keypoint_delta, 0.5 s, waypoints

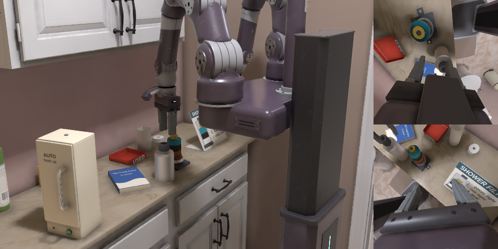R 99 406 1639, -53 84 -14, -26 0 97, 77. L -71 448 1443, 0 100 -1, 53 -1 -85, 53. Base. Camera 614, 0 29 96, 100 1 0

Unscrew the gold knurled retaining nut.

R500500500 L514501546450500494546500506 B500500500
